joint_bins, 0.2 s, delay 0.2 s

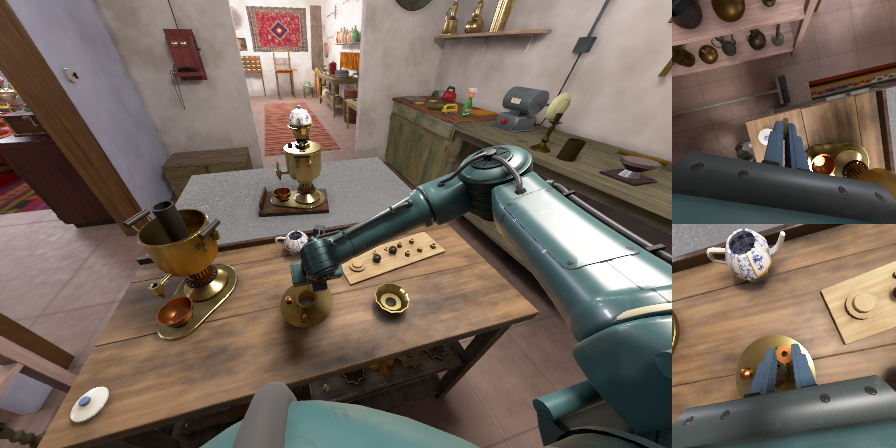R joints 94 20 -120 104 52 -62 -80, 497 -57 71, 50 1 -87, 1 -100 0, 21. L joints 84 83 -76 107 77 -98 -93, 408 479 227, 11 23 -97, 90 -43 0, 5. Torso joints 401. Base. Head -14 38. Camera 113 -21 551, 76 -19 -62, -24 -97 0

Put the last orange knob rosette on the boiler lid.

126 123 129 121 129 129 126 1 128 128 128 128 128 128 128 0 128 128 128 128 128 128
